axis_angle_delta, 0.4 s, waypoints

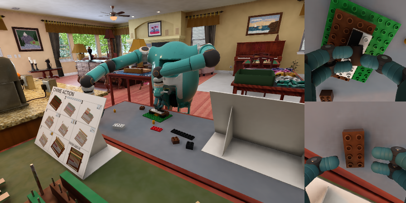R 586 -354 35, 0 0 -100, -44 90 0, 42, tips 0 -30 130, 12 29 130, -12 29 130. L 364 -4 60, -1 -1 -100, 100 -6 -1, 10, tips 0 15 129, 12 -11 130, -12 -11 131. Base. Camera 1238 314 436, -87 -36 -33, -37 93 -4

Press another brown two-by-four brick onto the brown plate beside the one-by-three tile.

right position: 0.0 0.0 0.0; gripper: 4.2; thumb: 0.0 0.0 0.0; index: 0.0 0.0 0.0; middle: 0.0 0.0 0.0
left position: -2.6 -4.3 -0.5; rotation: -0.02 -0.02 -1.00 17.2; gripper: 0.0; thumb: 0.0 -0.9 -0.5; index: 0.0 0.5 -0.3; middle: 0.0 0.7 -0.4
base: 0.0 0.0 0.0
